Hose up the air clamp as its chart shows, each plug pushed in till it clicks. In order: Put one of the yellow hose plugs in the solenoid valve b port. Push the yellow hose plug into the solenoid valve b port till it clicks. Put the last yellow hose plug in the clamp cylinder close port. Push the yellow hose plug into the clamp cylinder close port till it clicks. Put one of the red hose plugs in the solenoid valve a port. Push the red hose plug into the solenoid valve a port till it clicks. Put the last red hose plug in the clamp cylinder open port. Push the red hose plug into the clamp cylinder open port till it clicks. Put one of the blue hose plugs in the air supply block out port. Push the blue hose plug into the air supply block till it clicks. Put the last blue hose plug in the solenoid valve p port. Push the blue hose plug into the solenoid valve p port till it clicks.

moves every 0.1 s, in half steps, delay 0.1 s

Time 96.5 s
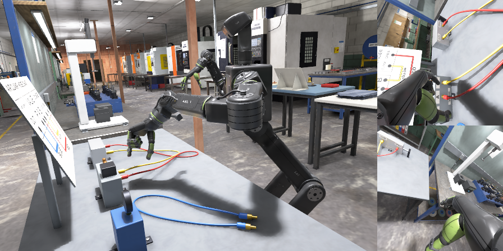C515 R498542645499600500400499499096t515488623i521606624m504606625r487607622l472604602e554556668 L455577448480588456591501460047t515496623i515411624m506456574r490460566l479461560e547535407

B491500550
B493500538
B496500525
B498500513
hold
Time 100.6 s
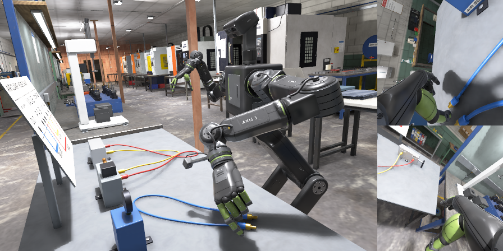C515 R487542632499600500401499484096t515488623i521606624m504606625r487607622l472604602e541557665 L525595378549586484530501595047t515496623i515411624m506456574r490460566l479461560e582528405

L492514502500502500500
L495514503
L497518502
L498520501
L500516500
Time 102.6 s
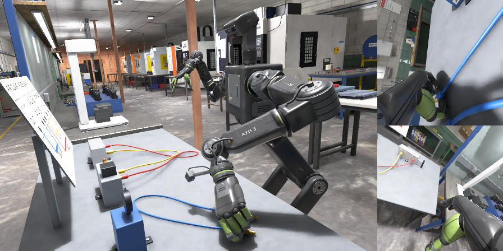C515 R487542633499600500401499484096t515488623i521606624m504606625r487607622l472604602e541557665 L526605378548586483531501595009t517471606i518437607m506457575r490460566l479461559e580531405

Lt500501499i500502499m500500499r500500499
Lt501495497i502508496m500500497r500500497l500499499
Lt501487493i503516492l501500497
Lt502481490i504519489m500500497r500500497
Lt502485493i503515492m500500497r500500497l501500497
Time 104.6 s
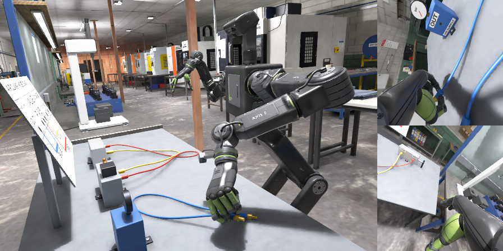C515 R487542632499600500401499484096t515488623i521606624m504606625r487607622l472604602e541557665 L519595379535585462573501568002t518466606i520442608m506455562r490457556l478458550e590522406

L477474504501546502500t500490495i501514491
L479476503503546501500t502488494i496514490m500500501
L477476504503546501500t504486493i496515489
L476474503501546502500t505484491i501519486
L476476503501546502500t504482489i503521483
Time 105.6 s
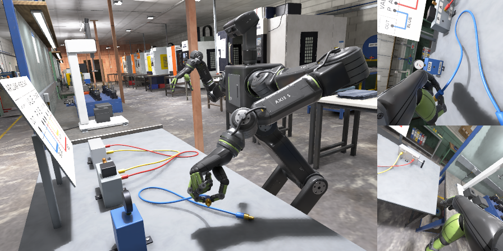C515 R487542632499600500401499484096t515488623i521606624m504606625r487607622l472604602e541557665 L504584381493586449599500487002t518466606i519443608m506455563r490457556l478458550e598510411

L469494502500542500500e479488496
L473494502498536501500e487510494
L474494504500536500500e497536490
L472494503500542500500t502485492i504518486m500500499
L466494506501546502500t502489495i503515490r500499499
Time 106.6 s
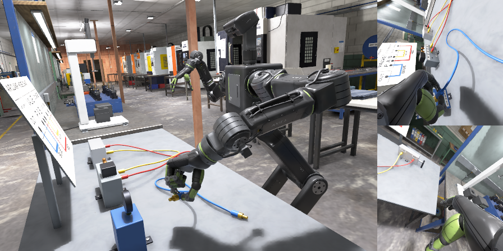C515 R487542632499600500401499484096t515488623i521606624m504606625r487607622l472604602e541557665 L486582384458586470558500418002t519466606i518443608m506455562r490457555l478458550e584526405

L460494496500532500500t501485493i504517487
L459496490500518500500t500490495i503514490m500500499r499499499
L461498486498508501500t500494497i503511492
L471498487m501500500
L483498491499500498500m500500501r500500501
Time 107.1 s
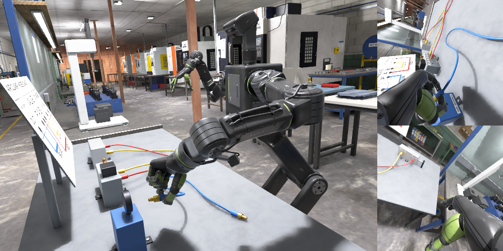C515 R487542632499600500401499484096t515488623i521606624m504606625r487607622l472604602e541557665 L475581382453586478544500410002t519467606i524443608m506455561r489456555l478458550e570534405

hold
L500498500
hold
hold
L498508501499494503500
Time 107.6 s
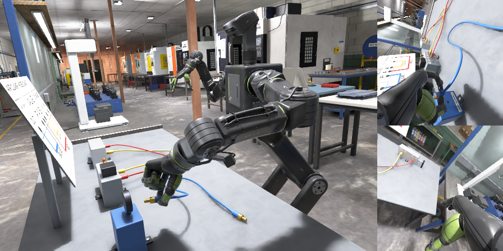C515 R487542632499600500401499484096t515488623i521606624m504606625r487607622l472604602e541557665 L474581381454586477544500410002t518467606i525444607m506455562r490456556l478458550e568534405

L496522498499486503500t502493497i496511492
L495534496499478503500
L493542497500474504500
L493542497500474504500
L493538497499478503500t501491496
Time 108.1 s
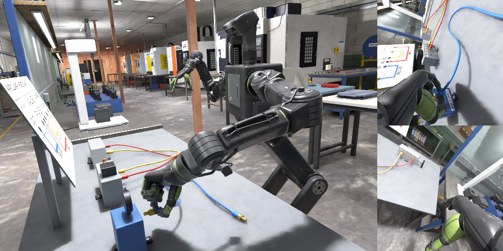C515 R487542632499600500401499484096t515488623i521606624m504606625r487607622l472604602e541557665 L473591380457585469561501421003t519467607i521443607m506455562r490456556l478458550e572535405

L495526496499488503500t501492496i500511493
L496514498499496503500
L497504499
Li502510493
hold
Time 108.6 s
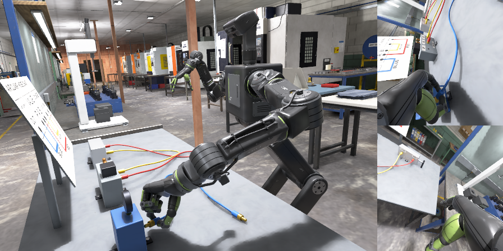C515 R487542632499600500401499484096t515488623i521606624m504606625r487607622l472604602e541557665 L471595379457584466565502424003t520467607i519443607m506455562r490456556l478458550e571536405

hold
L501496502501506497500
L501496502503516493500
L501496502505522492500
L500496500505524492500
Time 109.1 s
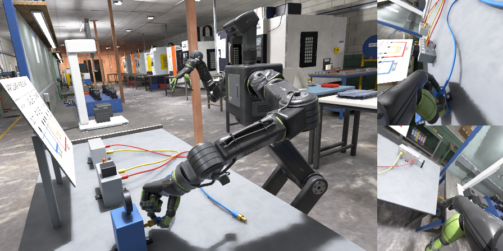C515 R487542632499600500401499484096t515488623i521606624m504606625r487607622l472604602e541557665 L472595379457586472557501418003t520467607i519443607m506455562r490456556l478458550e568538405

L500496500504526491500
L499496503503526489500
L501496502501524490500t498492496
L501496502502524492500t499491496i503511493
L501496502502520492500t498492496
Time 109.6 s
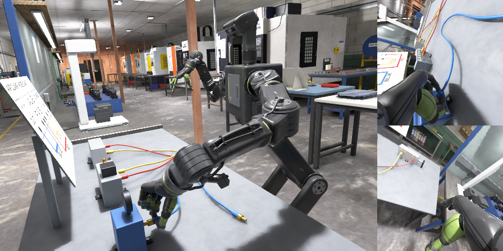C515 R487542632499600500401499484096t515488623i521606624m504606625r487607622l472604602e541557665 L472595380459590484536500407003t520467607i520443607m506455562r490456556l478458550e555541408

L498498501
L497498499t501492496
L496498498
L496496498
L497498499t504493497i494510493
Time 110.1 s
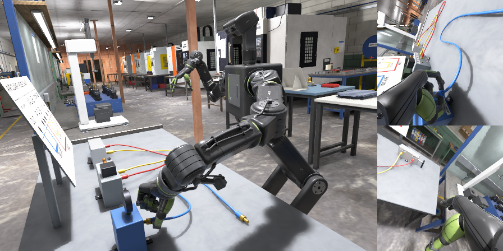C515 R487542632499600500401499484096t515488623i521606624m504606625r487607622l472604602e541557665 L471595380461591486533500405002t517466607i527445607m506455562r490456556l478458550e550541409

L497498499499500505500
L497496499496500512500
L495494496492500519500t503491495i498513491
L492494495493498523500t503489494i500515490
L491494493495498519500t502487493i500516488
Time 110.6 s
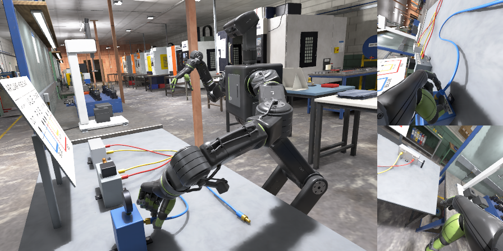C515 R487542633499600500401499484096t515488623i521606624m504606625r487607622l472604602e541557665 L470595380451585483532499405003t520467606i520442607m506455562r490456556l478458550e556542408

L499500498501500497500t501484492i502519487
Lt500483492
hold
hold
hold
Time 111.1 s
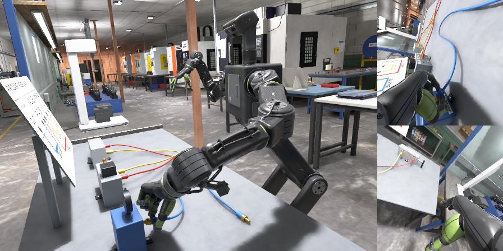C515 R487542632499600500401499484096t515488623i521606624m504606625r487607622l472604602e541557664 L470595379452586483532499405002t522467606i519443607m506455562r490456556l478458550e555542408

hold
L502498503t499484492i503517488
L505498504t498488495i502513491r500500499
L508498505t498489495
L509496504t498493497i501510493
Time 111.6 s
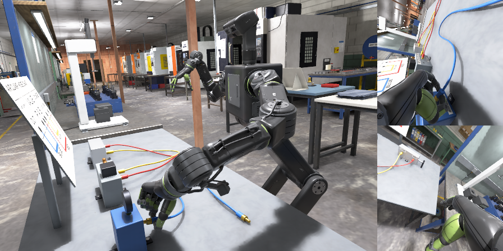C515 R487542632499600500401499484096t515488623i521606624m504606625r487607622l472604602e541557665 L470595380452586483532499405003t521467606i520443607m506455562r490456555l478458550e557542407

hold
L504498502
hold
hold
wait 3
L504498502
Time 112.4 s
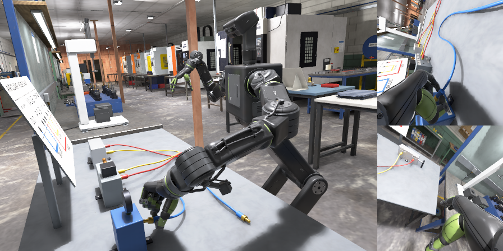C515 R487542632499600500401499484096t515488623i521606624m504606625r487607622l472604602e541557665 L471595380452586483532499405003t521467607i519443607m506455562r490457555l478458550e558542407

hold
hold
hold
L500498500500498500500t497492496
L500500500501494502500
L500504500501492502500
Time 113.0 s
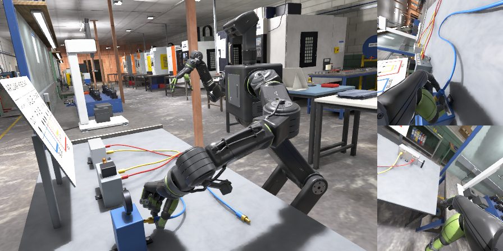C515 R487542632499600500401499484096t515488623i521606624m504606625r487607622l472604602e541557665 L471595380452586482534500406003t519467607i519443607m506455562r490457555l478458550e559542407

L501504497501490502500
L499502498503492501500
L497500499
L496498500
L495498499
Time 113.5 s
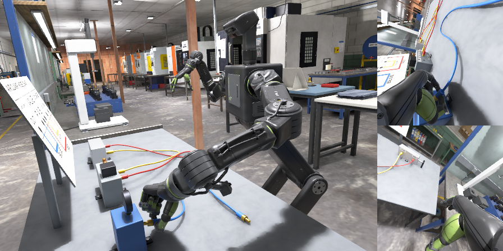C515 R487542632499600500401499484096t515488623i521606624m504606625r487607622l472604602e541557665 L471596380453586481539501408003t519467606i519443607m506455562r490457555l478458550e559542407

L496496498
L497496499
L496498500
L495498499
L495496499498500504500t499491496i503513492
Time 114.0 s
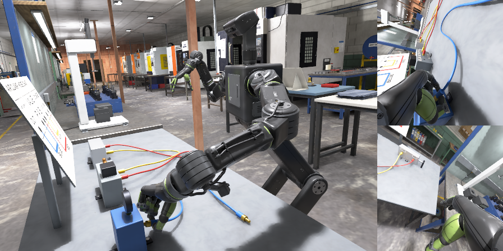C515 R487542632499600500401499484096t515488623i521606624m504606625r487607622l472604602e541557665 L470597379453586481539501408003t519467606i519443607m506455562r490457555l478458550e557543408

L496494500495500508500t499488494i503515490
L497492499493500511500t499486493i504516489
L495490499494500513500t499484491i504518487
L495490499495500515500t500482490i505519485
L495490499495498515500t500481490i505520485
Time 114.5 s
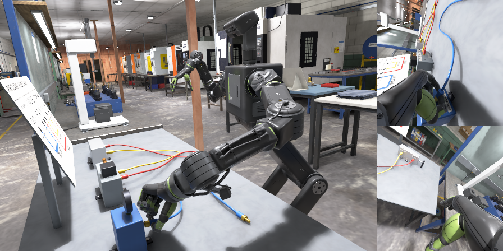C515 R487542632499600500401499484096t515488623i521606624m504606625r487607622l472604602e541557665 L469596379445580477539501408002t519466606i519443607m506455562r490457555l478458550e562543407

L495490496495498510500i505520484
L495490496497500507500
L492490495
L501498502499500498500
hold
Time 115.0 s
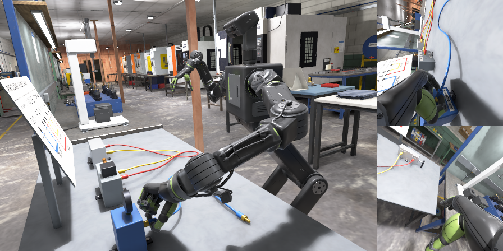C515 R487542632499600500401499484096t515488623i521606624m504606625r487607622l472604602e541557665 L468595378441577475539500408002t519466606i519443607m506455562r490457555l478458550e563542406

hold
hold
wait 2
Lt499490496i502512493
L501498502t500500499i500501500
Lt500502500i498498500
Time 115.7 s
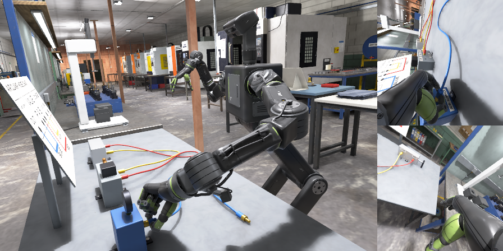C515 R487542632499600500401499484096t515488623i521606624m504606625r487607622l472604602e541557664 L468595378442578475539500408003t520467606i523443607m506455562r490457555l478458550e564542406

Lt500505501i495496499
Lt500505500i498496499
hold
Lt499500499i499496500m500501503r500502502l500501502
Lt499499500m500502507r500501504l500501503
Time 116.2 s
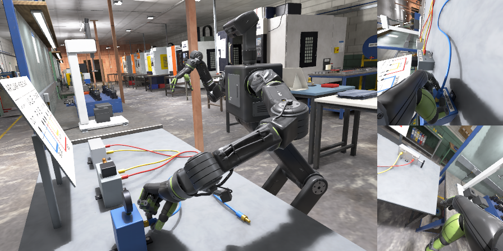C515 R487542632499600500401499484096t515488623i521606624m504606625r487607622l472604602e541557665 L468595379442578475539500408011t519472606i518438607m506455562r490457555l478458550e564542406

L507498503502500496500m500501508r500502507l501502506
L516496507506500487500t499499501i500499501m500501507r500502506l501501504
L524492509509500480500m500500505r500500502
L528492511512500477500m500500504r500500502l501501503
L524494509509500480500r500500502
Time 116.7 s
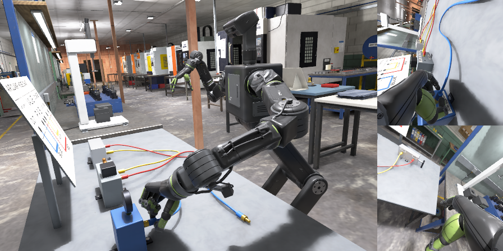C515 R487542632499600500401499484096t515488623i521606624m504606625r487607622l472604602e541557665 L472595380451584480539500408010t518471607i518435608m506457572r490459562l478460556e563541406

L512496504503500489500r500501503
Lr500500502l500500502
Lr500500502
Lt499495500i500505500
hold
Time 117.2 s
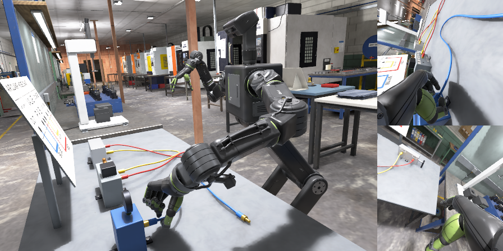C515 R487542632499600500401499484096t515488623i521606624m504606625r487607622l472604602e541557665 L475595381457588482539500408010t518470607i518435608m506457574r490459566l479461559e563540406

Lt500496500i501505500
Li501505500
Li501505500
Lt500503500i500505500
Li500506500
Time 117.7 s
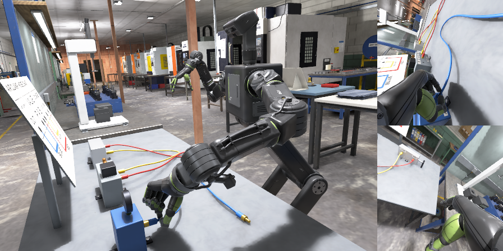C515 R487542632499600500401499484096t515488623i521606624m504606625r487607622l472604602e541557665 L475595381457588482539500408001t518466607i519443608m506457574r490459566l479461560e563540406

Li501506499
Lt500502500i501506499
Li501506498
Lt500499499i500501499
Lt501493497i501505496m500500499r500500499l500500499
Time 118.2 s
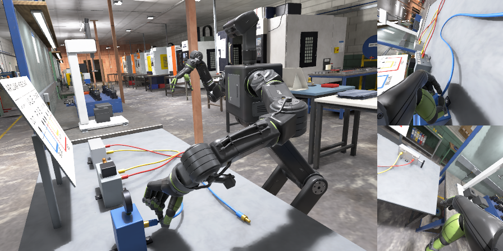C515 R487542632499600500401499484096t515488623i521606624m504606625r487607622l472604602e541557665 L475595381457588482539500408001t517469607i519449608m506457574r490459566l479461560e563540406

L500498500t500495500i500503499m500500501r500501500l501500500
L496498498t500496501m500500501
L493498497t500497499i500503498m500500501
L491498496t501488494i503512491m500500497r500499498l500499498
L488498496t502481488i505518485r500500497l500500497
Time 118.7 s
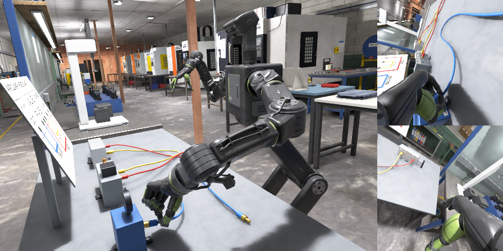C515 R487542632499600500401499484096t515488623i521606624m504606625r487607622l472604602e541557665 L474595380457588482539500408000t518465606i519450608m506457575r490460566l479461560e561541407

L486498497t502478486i505520483m500500497
L485498495m500500497r500500497l501500497
L484498493m500500497r500500497
L481498492m500500497l501499498
L479498492m500500497r500500497l500500498
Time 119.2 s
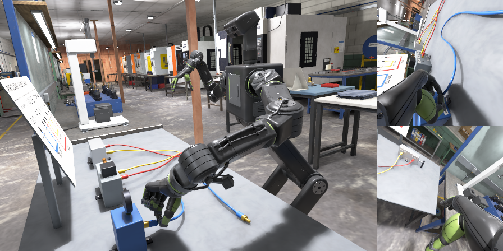C515 R488542633499600500401499484096t515488623i521606624m504606625r487607622l472604602e541557665 L474595380458589482539500408000t518464606i519450608m507457569r490460561l479461555e559542407

L479498492m500500497l500500498
L479498492m500500497r500499497l500500498
Lm500500497l500499498
Lm500500497r500499498
Lm500499498
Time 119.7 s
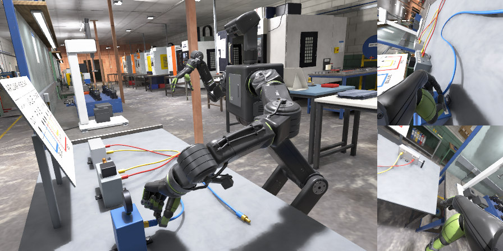C515 R488542633499600500401499484096t515488623i521606624m504606625r487607622l472604602e541556665 L474595380458589482539500408000t518464606i519450608m507456564r490459557l479459552e558542407

L478498495r499499499l500499499
L477496497m500499499
L477496497
L479496496t502478486r500499499
L482498497
L486500499i505521483r500498499
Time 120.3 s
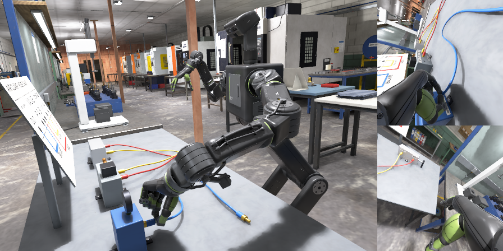C515 R487542633499600500401499484096t515488623i521606624m504606625r487607622l472604602e541556665 L472594380457589482539500408000t518464606i519450608m507455563r490458556l478459551e558542407

hold
hold
Li505521482
L487500494
hold
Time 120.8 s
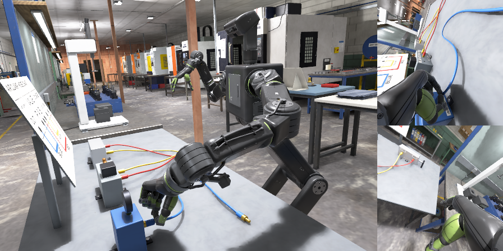C515 R488542633499600500401499484096t515488623i521606624m504606625r487607622l472604602e541557665 L472594381457589482539500408000t518464606i519450608m507455563r490457556l478459551e558542407

hold
L495500499
L499500503
L499500503501500502500t502483490i504514488m500500502r500501502l500500501
L499500503t500492496i501502496m500501507r500501503l501501503
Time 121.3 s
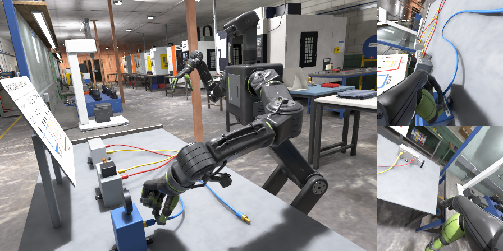C515 R487542633499600500401499484096t515488623i521606624m504606625r487607622l472604602e541557665 L473594381457588482539500408000t518464606i519450608m507455563r490457556l478459551e560541407

L502494503t499507501i498485500r500502508l501502507
L506486506t499501500i499491499m500501509r500501505l500502504
L513468511t499512502i497483500
L521452511500498500500t500508501i499491500r500500502l500500502
L529438510500490500500i499494500l501501502
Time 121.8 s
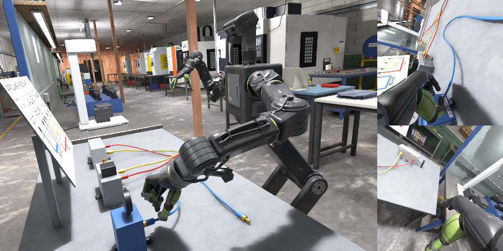C515 R487542632499600500401499484096t515488623i521606624m504606625r487607622l472604602e541557665 L475588383457588482540500408012t517472607i517433607m507457574r490459563l478461557e565538405

L536430513500482500500t500501499r500500502l501500502
L543424514498468501500r500500502l500500502
L548418513499458503500r500501501
L550412514501452502500r500501501l500500501
L553412515501450502500e583440522
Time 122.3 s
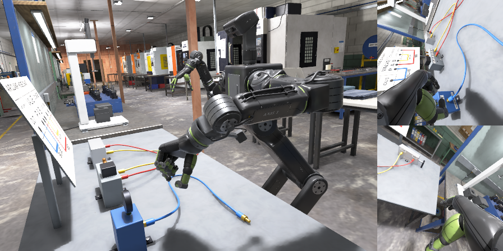C515 R487542632499600500401499484096t515488623i521606624m504606625r487607622l472604602e541557665 L487567385464588468567500426014t517474606i517432608m507457574r490459566l478461560e588522406

L553418515501448502500e578444528
L555426514501448502500e572442534
L563450516500448500500e570434542
L570482516500448500500
L565520515500450500500
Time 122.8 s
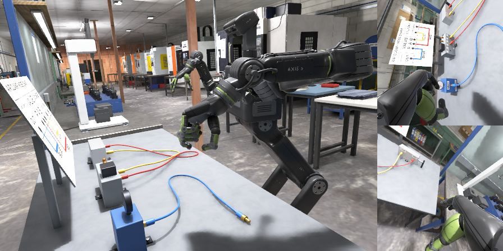C515 R487542632499600500401499484096t515488623i521606624m504606625r487607622l472604602e541556665 L505552388483587453594501466014t517473606i517432608m507457574r490460566l478461560e608505416

L556552515500452500500e524448537
L544570515500452500500e514484515
L537578511500454500500e504518495
L535582507500452500500e499540482
L537586508498450501500
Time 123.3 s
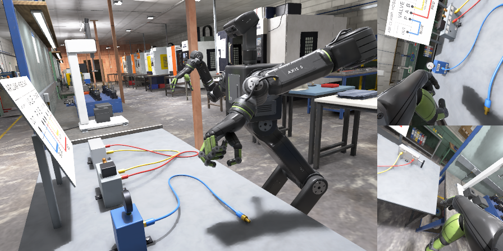C515 R487542633499600500401499484096t515488623i521606624m504606625r487607622l472604602e541557665 L519571391505587450599501510014t517473606i517432608m507457574r490460566l478461560e612502419

L537588508497448499500
L536588509497450499500
L530582508497458499500
L522572505499468498500
L514556503499482498500
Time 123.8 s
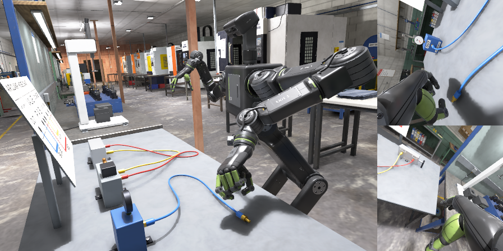C515 R487542633499600500401499484096t515488623i521606624m504606625r487607622l472604602e541557665 L528594393524586455587502549014t517473606i517432607m507457574r490460566l478461560e603513412

L505536501
L500518500500498500500
hold
hold
hold
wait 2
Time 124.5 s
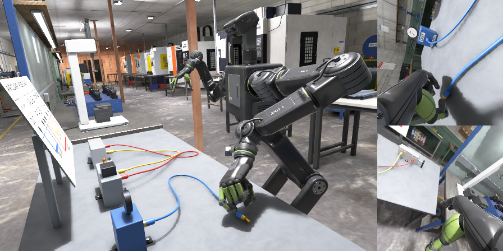C515 R487542633499600500401499484096t515488623i521606624m504606625r487607622l472604602e541557665 L529599393525586455586502552014t517473606i517432607m507457574r490460566l478461560e600516410

L497500499
hold
L497500499
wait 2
L498502501
L498508504501500497500
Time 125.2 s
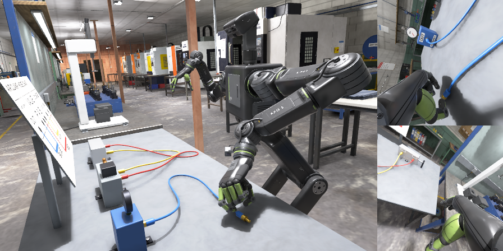C515 R487542633499600500401499484096t515488623i521606624m504606625r487607622l472604602e541557665 L529599393525586455586502551014t517473606i517432608m507457574r490460566l478461560e600516410

L498510504
L497510502499500498500
L497516502
L499520503t500498500i500501500
L501518502t501495498i501505498m500500499r500500499l501500499
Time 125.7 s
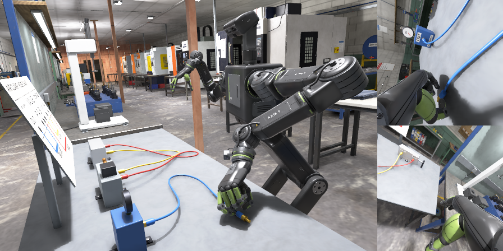C515 R487542633499600500401499484096t515488623i521606624m504606625r487607622l472604602e541557665 L528603394526585455586501552014t517473606i517432607m507457574r490460566l478461560e597518409

L500514500t500497500i500503500m499500501r500500501l501500500
Lt500493498i501507498m500500499r500500499l500500499
Lt500501501i500500501m500500501r500500501l500500501
L500500500t500498499i500504499m500500499r500500499l500500499
Lt501492497i501508497m500500497r500500497l501500498
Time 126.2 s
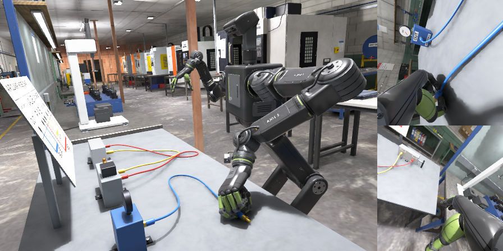C515 R487542633499600500401499484096t515488623i521606624m504606625r487607622l472604602e541557665 L528605394526585455586501551006t518469606i518437607m507457574r490460566l479461560e596519408

Lt502484492i503516492
Lt501488495i502511495m500500497r500500497l501500497
Lt501492497i502508497m500500497r500500497
Li501508497m500500497l501500497
Lt501492496i502509496m500500497r500500497
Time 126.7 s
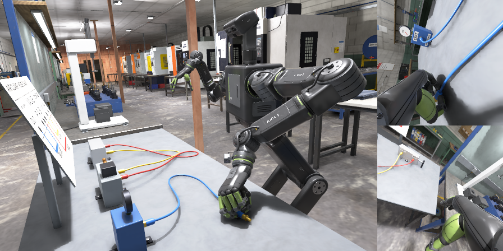C515 R487542633499600500401499484096t515488623i521606624m504606625r487607622l472604602e541557665 L528605394526585455586501551002t518465605i519440607m506457568r490460561l479461555e596519408

Lt501490494i502511494m500500497l500500498
Lt501489494i502512494m500500497r500499497l500500498
L500498500t501486493i502514492m500500497l500499498
L498492501t502484491i503516490m500499498
L490478503500506500500r499499498l500499499
